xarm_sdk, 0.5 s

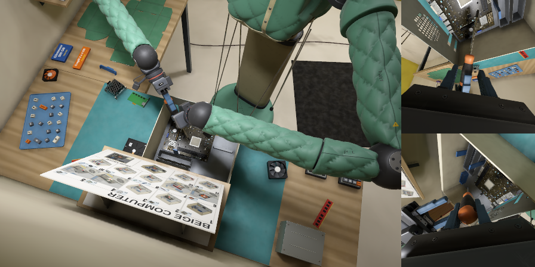R 608 -79 246, 25 70 -67, -31 -59 -74, 32. L 622 -21 268, -9 -57 -82, 94 -31 12, 46. Base. Camera 901 297 1138, -28 -22 -93, -60 80 -1
right.set_servo_cartesian([608.1, -78.7, 246.0, -131.8, 3.9, -23.1])
right.set_gripper_position(247)
left.set_servo_cartesian([622.2, -21.0, 268.4, 171.8, 34.5, 67.2])
left.set_gripper_position(356)
base.move(0.0, 0.0, 0.0)

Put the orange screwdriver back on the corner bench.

right.set_servo_cartesian([609.2, -76.5, 248.3, -128.9, 3.6, -22.0])
right.set_gripper_position(4)
left.set_servo_cartesian([622.7, -32.3, 270.9, 173.1, 35.9, 71.6])
